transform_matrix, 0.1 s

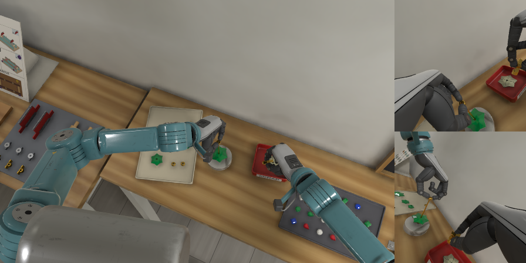R 490 -93 1021, 11 41 -91, 75 56 34, 0, tips 15 37 124, 16 55 125, 6 45 62. L 486 59 1014, 1 -26 -97, -100 2 -2, 3, tips 18 -33 106, 18 -58 108, 7 -44 66. Base. Camera 68 -161 2038, 37 25 -89, 45 -89 -7
right matrix: -0.651 0.751 0.110 0.490 0.718 0.564 0.407 -0.093 0.244 0.344 -0.907 1.021; gripper: 0.000; thumb: 0.015 0.037 0.124; index: 0.016 0.055 0.125; middle: 0.006 0.045 0.062
left matrix: -0.023 -1.000 0.014 0.486 -0.966 0.018 -0.256 0.059 0.256 -0.019 -0.967 1.014; gripper: 0.003; thumb: 0.018 -0.033 0.106; index: 0.018 -0.058 0.108; middle: 0.007 -0.044 0.066
base: 0.000 0.000 0.000

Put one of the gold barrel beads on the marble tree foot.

right gripper: 0.001; thumb: 0.017 0.046 0.121; index: 0.018 0.046 0.122
left matrix: -0.023 -1.000 0.014 0.486 -0.967 0.018 -0.256 0.059 0.256 -0.019 -0.967 0.994; gripper: 0.000; thumb: 0.017 -0.035 0.105; index: 0.019 -0.054 0.106; middle: 0.007 -0.044 0.065
